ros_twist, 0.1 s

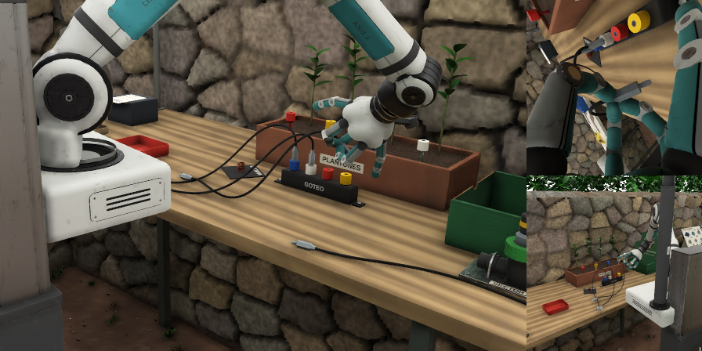R 588 -83 142, 13 75 -65, -94 -11 -31, 5, tips 0 -11 131, 93 -30 144, 6 11 131, -5 7 130, -90 -29 144. Base. Camera -331 -832 476, 65 69 -33, 73 -68 4

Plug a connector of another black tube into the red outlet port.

twist: {linear: {x: 0.139, y: 0.197, z: -0.070}, angular: {x: 0.32, y: -0.02, z: 0.11}}
gripper: {position: 0.000}
thumb: {thumb_x: 0.000, thumb_y: 0.000, thumb_z: 0.000}
index: {index_x: 0.000, index_y: 0.000, index_z: 0.000}
middle: {middle_x: 0.000, middle_y: 0.000, middle_z: 0.000}
ring: {ring_x: 0.000, ring_y: 0.000, ring_z: 0.000}
little: {little_x: 0.000, little_y: 0.000, little_z: 0.000}
cmd_vel: {linear: {x: 0.000, y: 0.000}, angular: {z: 0.00}}
